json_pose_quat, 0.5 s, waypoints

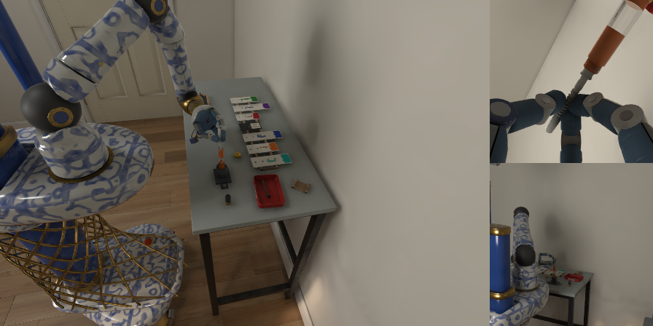R 440 51 159, 44 -90 -1, 90 44 1, 1, tips 0 -14 146, 5 3 146, -6 3 145. Base. Camera 445 -552 620, 8 72 -68, 100 -9 3
{"arm": {"position": [0.440, 0.051, 0.159], "rotation": [0.600, 0.378, 0.601, -0.369], "gripper": 0.001, "thumb": [0.000, -0.014, 0.146], "index": [0.005, 0.003, 0.146], "middle": [-0.006, 0.003, 0.145]}, "base": [0.000, 0.000, 0.000]}

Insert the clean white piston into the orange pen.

{"arm": {"position": [0.440, 0.050, 0.154], "gripper": 0.013, "thumb": [0.000, 0.005, 0.135], "index": [-0.017, -0.011, 0.127], "middle": [0.016, -0.009, 0.128]}}
